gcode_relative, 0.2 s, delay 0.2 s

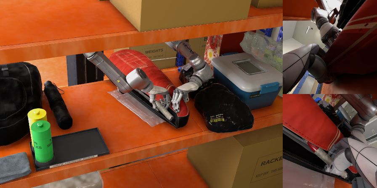R 702 -150 37, 24 4 -97, 28 95 11, 29, tips 15 29 134, 25 75 136, 6 75 136, -11 44 72. L 782 -121 59, 21 -44 -87, 21 89 -40, 22, tips 14 -20 134, 24 -57 133, 7 -61 140, -11 -69 131. Base. Camera 1613 -1273 1064, -57 61 -55, 70 71 5

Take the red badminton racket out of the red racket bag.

T1 G91 G1 X0.0 Y0.0 Z0.0 A0.0 B0.0 C0.0 S25.6
T1 M100 (thumb) -0.4 2.6 -0.1
T1 M100 (middle) 0.0 2.0 0.3
T2 G91 G1 X0.0 Y0.0 Z0.0 A0.0 B0.0 C0.0 S7.4
T2 M100 (thumb) -0.6 0.9 0.3
